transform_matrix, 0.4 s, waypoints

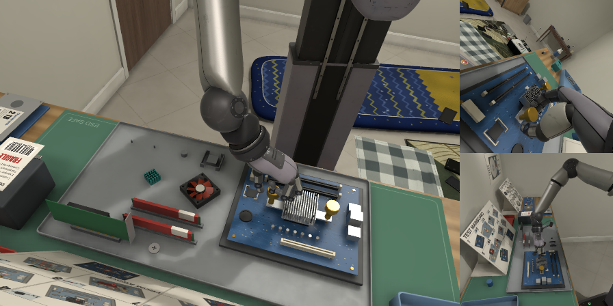R 458 -242 871, 1 -1 -100, 23 97 0, 30, tips 12 18 104, 20 60 105, 5 61 105, -8 34 56. Base. Camera 832 -347 1361, -69 4 -73, 0 100 6
matrix: -0.973 0.229 0.006 0.458 0.229 0.973 -0.006 -0.242 -0.007 -0.005 -1.000 0.871; gripper: 0.030; thumb: 0.012 0.018 0.104; index: 0.020 0.060 0.105; middle: 0.005 0.061 0.105; ring: -0.008 0.034 0.056
base: 0.000 0.000 0.000

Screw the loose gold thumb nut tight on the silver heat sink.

matrix: -0.719 -0.695 0.000 0.459 -0.695 0.719 0.004 -0.241 -0.003 0.003 -1.000 0.871; gripper: 0.020; thumb: 0.012 0.023 0.104; index: 0.020 0.056 0.105; middle: 0.005 0.052 0.105
